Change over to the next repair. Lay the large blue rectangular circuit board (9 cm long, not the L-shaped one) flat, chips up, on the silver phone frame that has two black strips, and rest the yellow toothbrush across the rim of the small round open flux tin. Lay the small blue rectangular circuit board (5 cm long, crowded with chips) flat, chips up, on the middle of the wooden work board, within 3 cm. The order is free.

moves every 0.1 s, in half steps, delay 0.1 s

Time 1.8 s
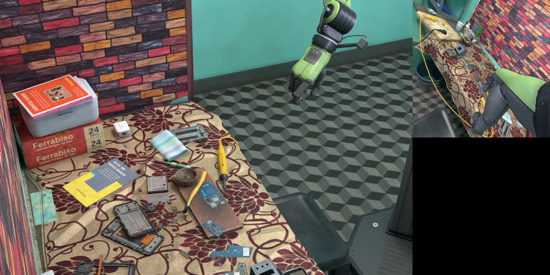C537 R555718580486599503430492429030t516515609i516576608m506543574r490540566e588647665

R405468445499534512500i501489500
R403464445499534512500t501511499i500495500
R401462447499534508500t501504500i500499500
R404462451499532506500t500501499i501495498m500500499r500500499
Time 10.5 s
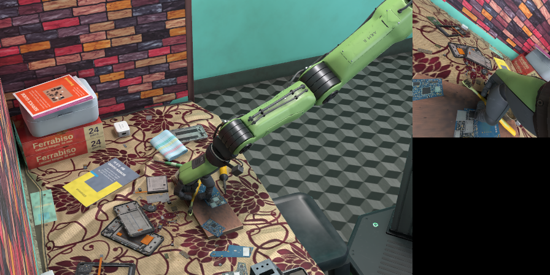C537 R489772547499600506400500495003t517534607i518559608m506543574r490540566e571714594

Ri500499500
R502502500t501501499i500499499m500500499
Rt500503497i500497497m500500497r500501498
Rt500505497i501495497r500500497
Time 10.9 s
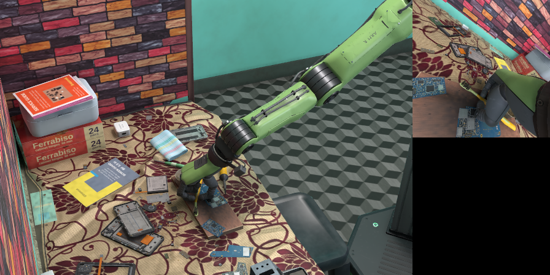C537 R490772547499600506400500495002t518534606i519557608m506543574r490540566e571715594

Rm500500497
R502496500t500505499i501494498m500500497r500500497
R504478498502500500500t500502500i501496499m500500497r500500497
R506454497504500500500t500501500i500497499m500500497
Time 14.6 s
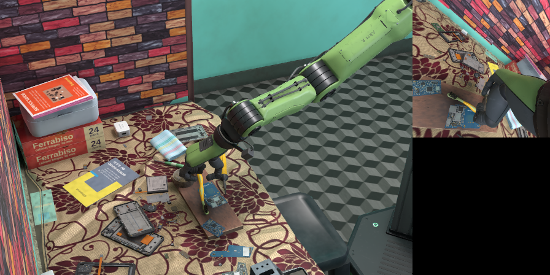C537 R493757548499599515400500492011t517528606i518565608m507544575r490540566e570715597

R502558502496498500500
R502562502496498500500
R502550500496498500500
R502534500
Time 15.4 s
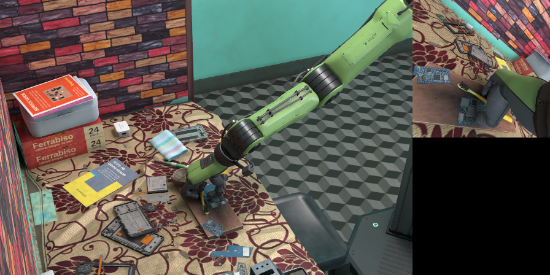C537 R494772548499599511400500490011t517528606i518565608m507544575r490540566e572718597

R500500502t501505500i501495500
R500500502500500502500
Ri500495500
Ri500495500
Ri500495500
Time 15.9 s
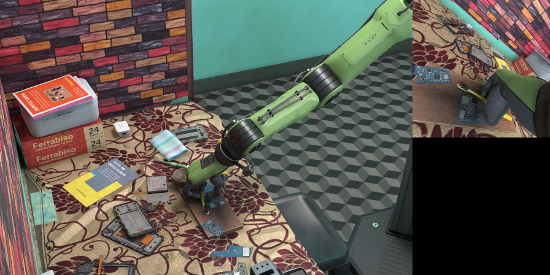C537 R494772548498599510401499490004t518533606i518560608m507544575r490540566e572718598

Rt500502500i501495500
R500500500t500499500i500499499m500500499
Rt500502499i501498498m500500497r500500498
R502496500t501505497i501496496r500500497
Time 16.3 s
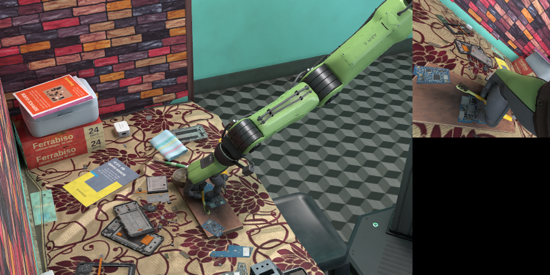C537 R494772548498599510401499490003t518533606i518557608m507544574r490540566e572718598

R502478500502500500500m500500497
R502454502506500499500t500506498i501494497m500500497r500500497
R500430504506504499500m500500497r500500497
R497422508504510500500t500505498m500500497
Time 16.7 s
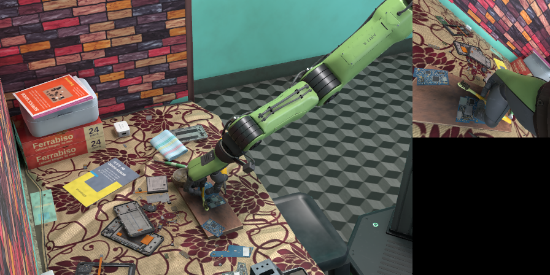C537 R494766549498599513400500490002t518534605i519558607m507544570r490540562e571717599

R482446518498520500500m500500497r500500497
R465478528492530499500
R458498533488534499500m500500497r500501497
R457500531486534502500
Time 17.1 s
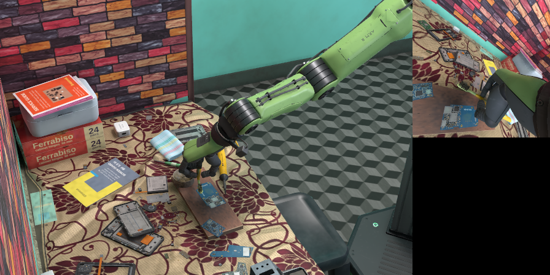C537 R489756553501599510400500507001t518534606i519557608m507544567r490540559e567712598

R461500531484534504500m500500497r500501498
R465502528484530504500
R474514521486522504500
R484522514490514503500m500501499r500501499
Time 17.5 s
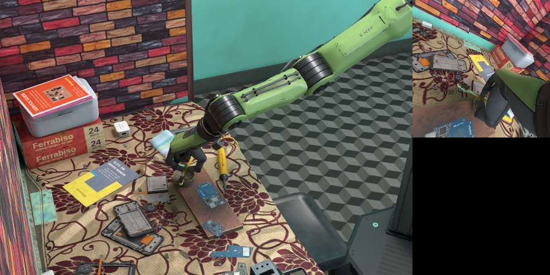C537 R481757558500600499404500529001t518534606i519557608m507544564r490541557e565708597

R493518507494506503500
R498506502498502502500
hold
hold
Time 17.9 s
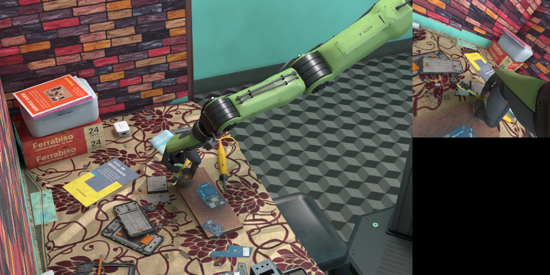C537 R480760559498600495406500533002t518534606i519557608m507545563r490542556e565708597

R498514500500496500500
R498528498502492500500
R498530496502490500500
R498520496500492500500
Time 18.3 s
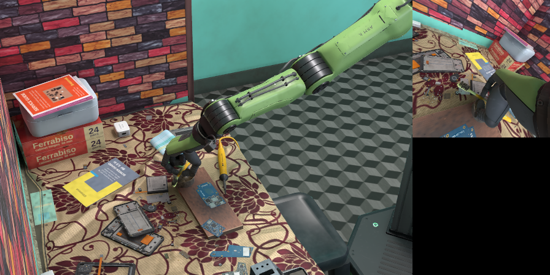C537 R479764559499600496404500530002t518534606i519557608m507545563r490542556e565708596

R498510498
R500504500
hold
hold
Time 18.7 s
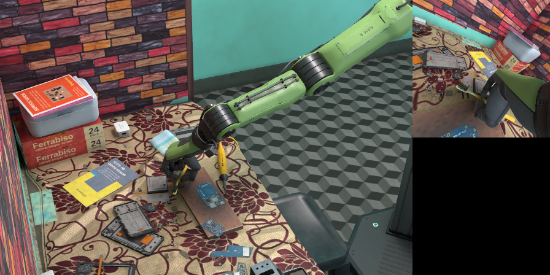C537 R479766559499600496404500527002t518534606i519557608m507545563r490542556e565708596

Rt500502499i500497499
Rt500500499i500499500
Rt500498500i500502500
Rt500496501i500503499
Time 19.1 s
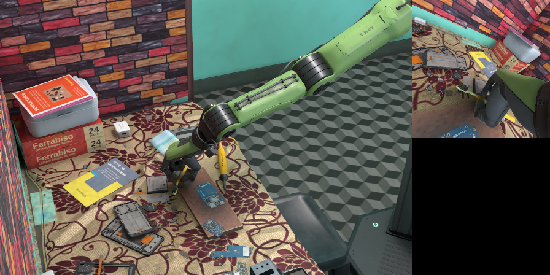C537 R479766559499600496404500527002t518534605i518558608m507545563r490542556e565708596

Rt500496500i500504499
Rt500495501i499506500m500499503r500499502
Rt500498500m500500506r500499505
Rm500500506r500499506
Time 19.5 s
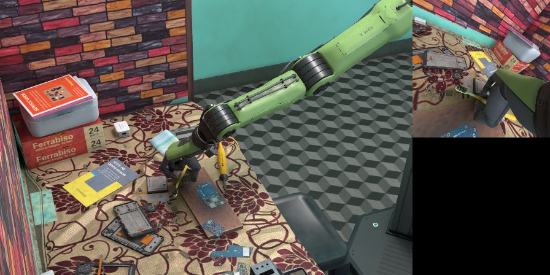C537 R479766559499600496404500527010t518529606i518563608m507544564r490542557e565708596

R502490500502500500500m500500506r500499506
R502474500504498500500m500499505r500499505
R506464497508492499500m500499504r500499504
R515466492514484496500m500500503
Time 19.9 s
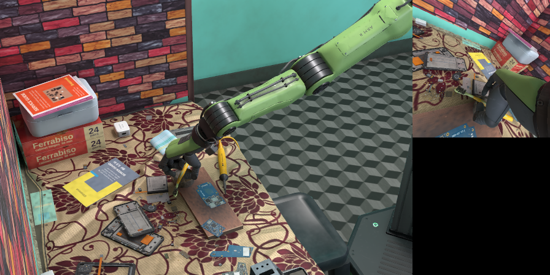C537 R480761559499600499403499525011t518529606i518565608m507543573r490540565e565708596

R523476489518478496500r500500501
R529486487520474496500
R531494486518470498500
R530498484518470498500
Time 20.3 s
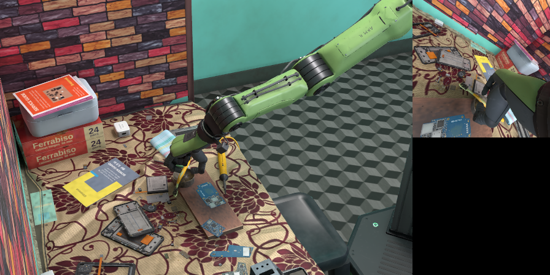C537 R485758557500599512400499507011t518529606i518565608m507544574r490540566e566711598

R530502484516470498500
R532500484516468500500
R532500484516468502500
R532500484514468502500
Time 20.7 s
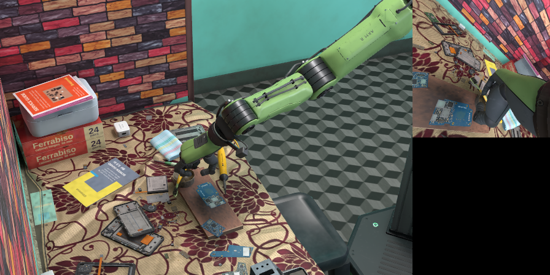C537 R491758554496597523401500485011t518529606i518565608m507544574r490540566e569715601

R530504484512470503500
R530510484512470503500
R525520487508476501500
R515532490504486500500
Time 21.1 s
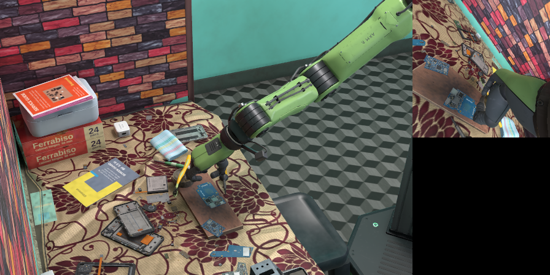C537 R497760552489595530406500465011t518529606i518565608m507544574r490540566e572719604

R505530495500494500500
R502518498498498500500
R500508500
hold
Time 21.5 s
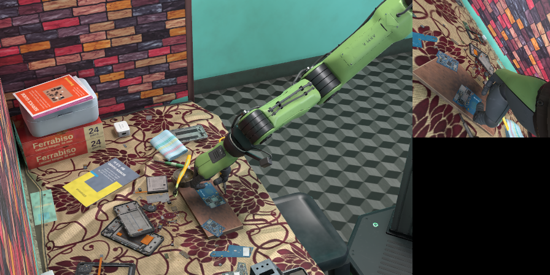C537 R498764551488595529408500462011t518529606i518565608m507544574r490540566e573720604

hold
hold
R502504500t499491501i499508500
R502508500498500500500t498487502i498514501
R500510500t498489502
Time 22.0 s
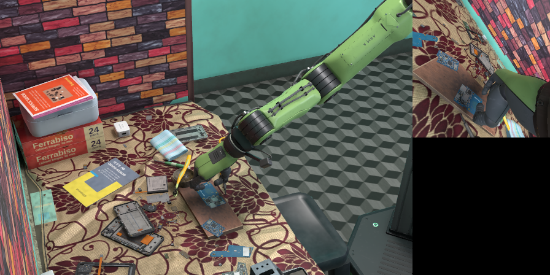C537 R498765551488595529407500462021t517522607i517572608m507544574r490540566e574721604

R498510498t499493501
R500510498498500500500
R500510498
R500510500
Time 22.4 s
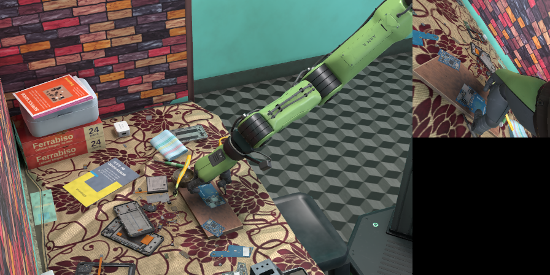C537 R498767551488595528407499462032t516515608i516579609m507544574r490540566e574721604

R500510500t499499500
R500510500498500500500
R500510500
R500510500
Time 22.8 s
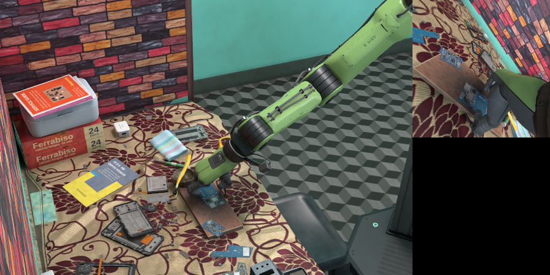C537 R498769551488596527407499462033t515514608i516579609m507544574r490540566e574722604

R500510500
R500510498
R500510498498500500500
hold
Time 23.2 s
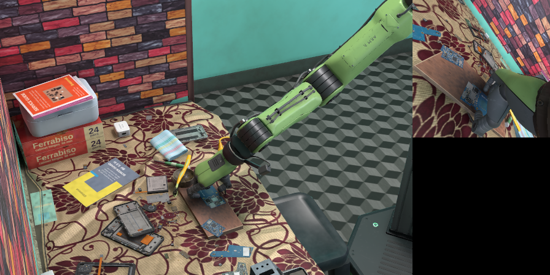C537 R497771551488596526408499462032t515514608i516579609m507544574r490540566e575722604

hold
R500506500t502504499i501496499
R500508502t502505499i501495499
hold
R500506502500502498500t501505500i500495500
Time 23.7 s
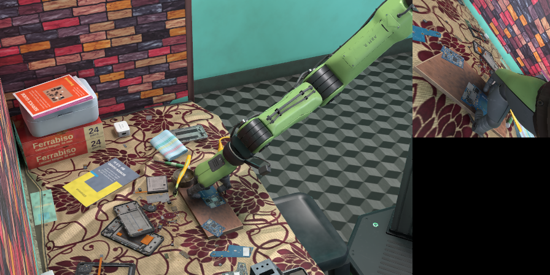C537 R497771551488596525408498462028t515517607i516576607m507544574r490540566e575722604

R500506498496510496500t501505500i500495500
R500506496489520495500t501501500i500499500
R499506494485524496500t501503499i500497499m500500498r500500499
R497506494483526496500t502504499i501496499m500500497r500500497
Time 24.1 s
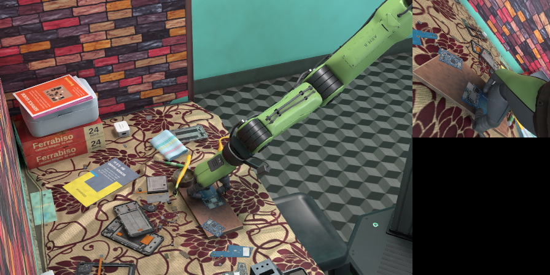C537 R498772550492597521405498470027t515518607i516575607m507544574r490540566e574721602

R497506492483526496500
R499506494483526496500m500500497r500500497
R499506494485526496500t501504499m500500497r500500497
R499506494485526496500
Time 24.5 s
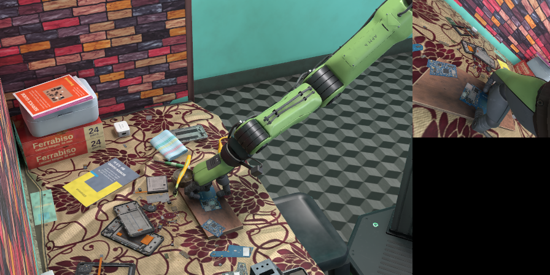C537 R497772548497599510401498488027t516518607i517575607m507544570r490540562e574720600

R499506492483526496500m500500497r500500497
R499506492484524498500
Rm500500497r500501498
R500506498498506498500
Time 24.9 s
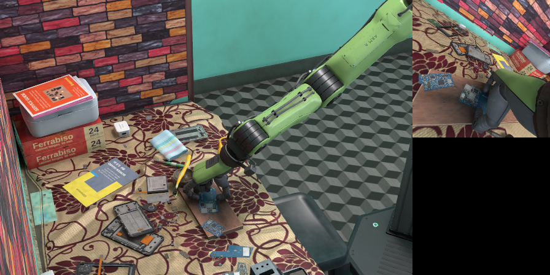C537 R497772546499600499400500505026t516518607i517575607m507544567r490540559e574720599

Rt501504499i500497500m500501498r500501499
R502504500t501504499r500501499
Ri500499500r500501499
Rt500504500i500498501
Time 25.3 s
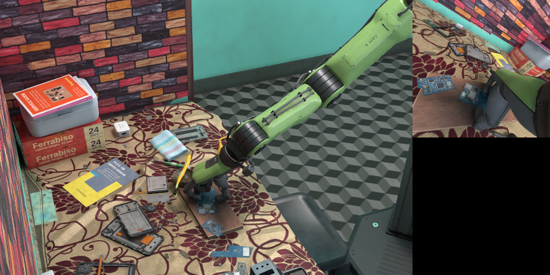C537 R497772545500600499400500506021t517522606i517570606m507545565r490541558e574720598

R500502500t500503500
R500492500t500500501i500501502m500499502r500500502
R500484500502500500500t499495501i499507502m500499505r500499505
R496484498t499491502i498510502m500500506r500498508
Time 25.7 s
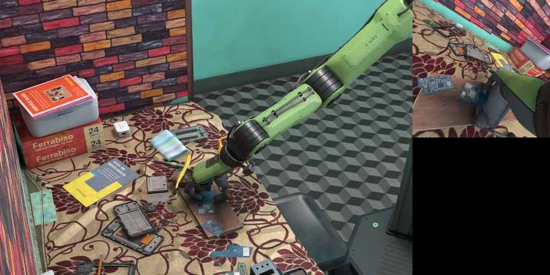C537 R497771546500600499400500506020t517523607i517571608m507544567r490542559e574720599

R496490496502498500500m499500506
R496506498500498500500i499505501m499500505
R498518498t500498500
R500518500498500500500
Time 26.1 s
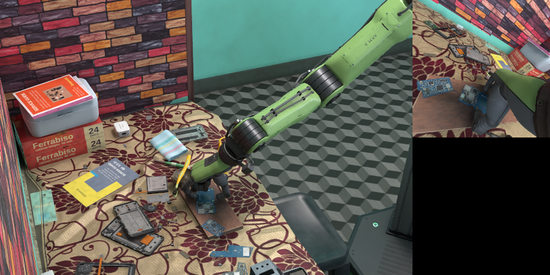C537 R496771545500600500400500505032t516515608i516579609m506544574r490540566e573719598

hold
hold
hold
Rt501505499i501495499
hold
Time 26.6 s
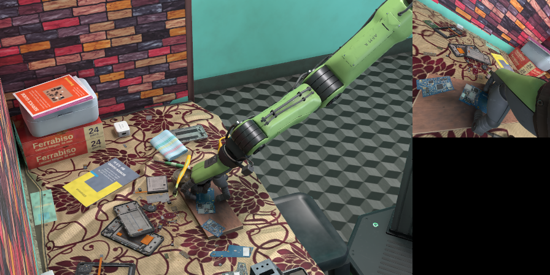C537 R496771545500600499400500505031t516515608i516579608m506544574r490540566e573719598

hold
Rt501505499i501495500
Rt500501499i500498499
Rt500504499i501496499m501500497r500501498
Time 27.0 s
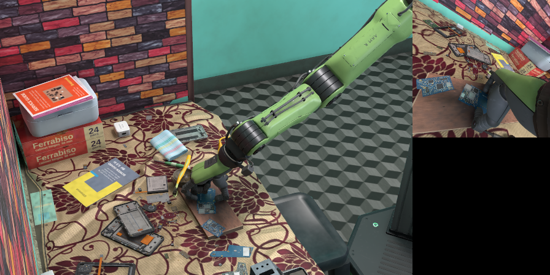C537 R496772545500600499400500505027t517518607i516576608m506544574r490540566e574719598

Rr500500497
Rm500500497
Rm500500497r500500497
hold
Rm500500497r500500497
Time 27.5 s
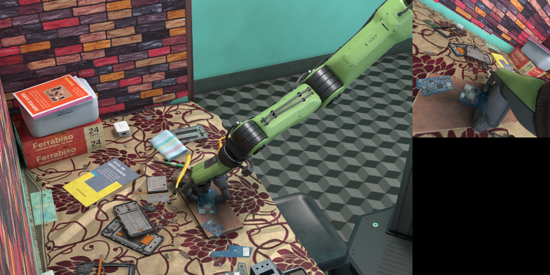C537 R496772545500600499400500505027t517518607i517576607m506544569r490540561e574719598

R502492498
R502474498504500500500m500500497r500501497
R498448504506504499500
R496426517508510499500
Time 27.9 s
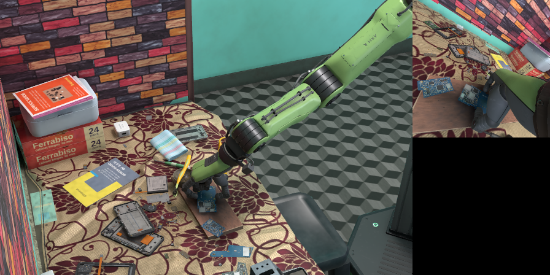C537 R496767546500600501400500506027t517518607i517576608m506544566r490541558e573718598

R494430533506520499500m500500498r500501499
R492456551502530500500
R491484563502536500500
R492496567502538500500
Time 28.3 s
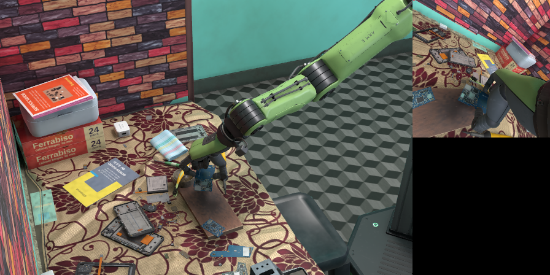C537 R495757553501600503402500522027t517518607i517576608m506544565r490542557e570716600

R490498568502540500500
R492500567502540500500
R490500568504538498500
R492500567506538497500
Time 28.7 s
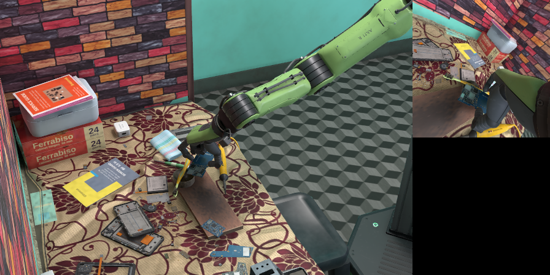C537 R493757569503600504414500551027t517518607i517576608m506544564r490542557e567713606

R490498566505538495500
R492500565505538495500
R492500565505538495500
R492498567505538495500
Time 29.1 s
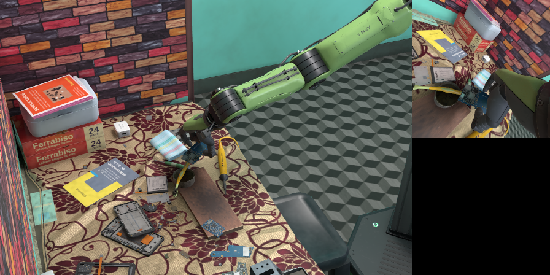C537 R491757582507600507431500572027t517518607i517576608m506544564r490542557e564709606

R490498566504538496500
R490498566504538498500
R492500565502538498500
R492500567502540500500
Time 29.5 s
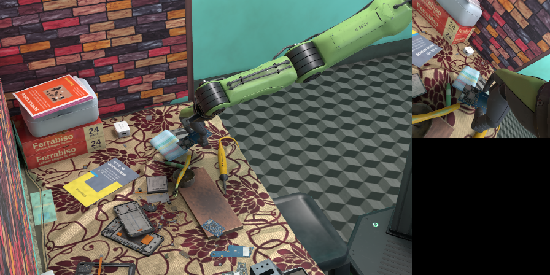C537 R489757594511599506451500587027t517518607i517576608m506544564r490542557e561705606

R490498566500540502500
R490498566498538504500
R491502563499536508500
R493508561499536512500
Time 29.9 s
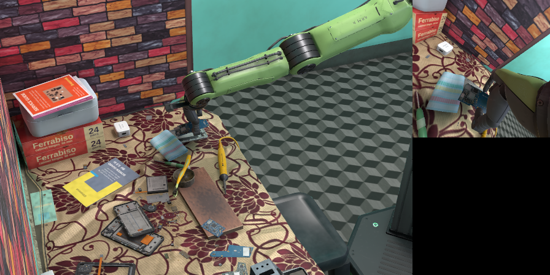C537 R486757609510599502480500598027t517518607i517576608m506544564r490542557e557697606

R495520547499528512500
R496530531499518512500
R498532514499508510500
hold
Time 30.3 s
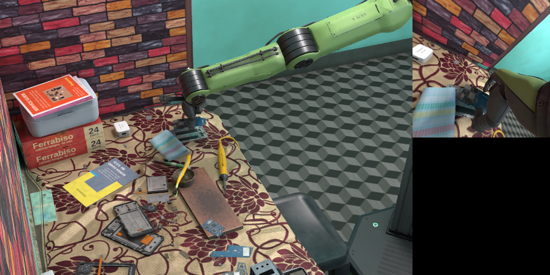C537 R485763617502600500495500600027t517518607i517576608m506544564r490542557e556695606

hold
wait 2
R502500500
R502504500
R504518502500504504500
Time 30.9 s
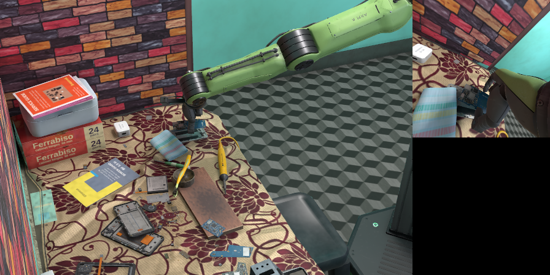C537 R485763617501600500495500600027t517518607i517576608m506544564r490542557e556695606

R508534501501508508500
R506538501501506510500
R502532500501502508500
R500518500
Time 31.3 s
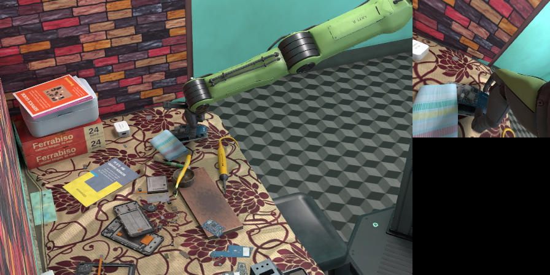C537 R486769617497600500498500600027t517518607i517576608m506544564r490542557e557698605

R500506500500500502500
hold
hold
hold
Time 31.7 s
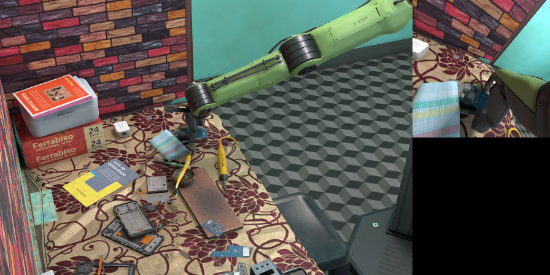C537 R486771617495600500498499600027t517518607i517576608m506544564r490542557e558699605

Rt500502500i500498500
Rt501500500i500499500
Rt499498500i500502500
Rt499497501i499503501
Rt499497501m500500501r500500501
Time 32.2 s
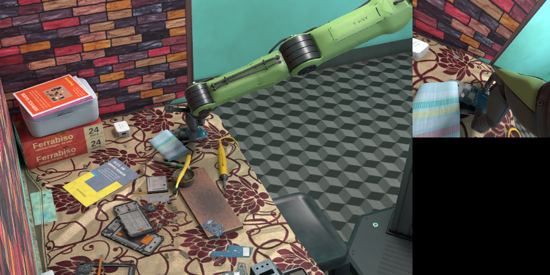C537 R486771617495600500498500600028t516517607i517576608m506544564r490542557e558699605

Rm500500502r500499502
Ri500501500
hold
R500490500500500498500
